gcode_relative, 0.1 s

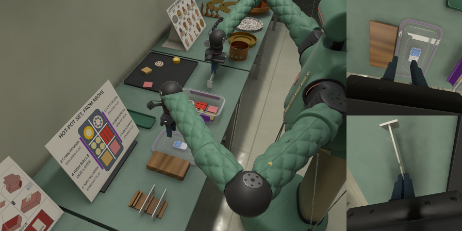R 562 -270 897, 0 0 -100, 100 -5 0, 2. L 652 325 961, 0 0 -100, -14 -99 0, 30. Base. Camera 408 1195 1863, 19 -72 -67, -97 -26 0

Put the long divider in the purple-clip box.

T1 G91 G1 X0.9 Y11.1 Z10.8 A0.0 B0.1 C3.7 S0.0
T2 G91 G1 X-0.4 Y-0.1 Z0.3
